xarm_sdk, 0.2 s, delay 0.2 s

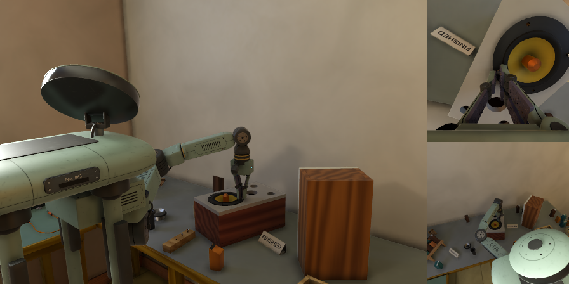R 767 -8 174, 0 0 -100, -26 97 0, 6. Base. Camera -331 -899 701, 71 67 -21, 69 -73 -3
arm.set_servo_cartesian([767.0, -7.9, 174.0, 179.9, 0.1, -164.8])
arm.set_gripper_position(43)
base.move(0.0, 0.0, 0.0)

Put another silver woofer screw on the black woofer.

arm.set_servo_cartesian([767.3, -12.3, 171.9, 179.9, 0.1, -205.1])
arm.set_gripper_position(150)
base.move(-0.1, 0.0, 0.0)
